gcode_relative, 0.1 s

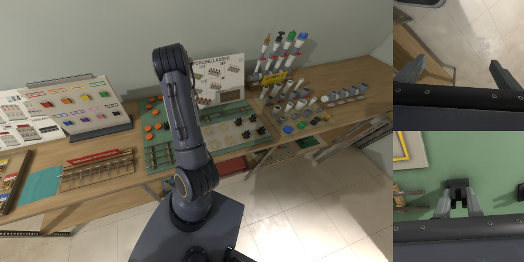R 277 -571 46, 0 0 -100, 75 66 0, 24. L 316 363 263, 0 0 -100, 0 100 0, 110. Base. Head -66 54. Camera 2 -67 745, 24 -53 -81, -91 -41 0

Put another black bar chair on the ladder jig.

T1 G91 G1 X-18.5 Y-5.6 Z6.9 A-0.9 B-0.3 C0.0 S0.0
T2 G91 G1 X-0.3 Y0.3 Z0.0
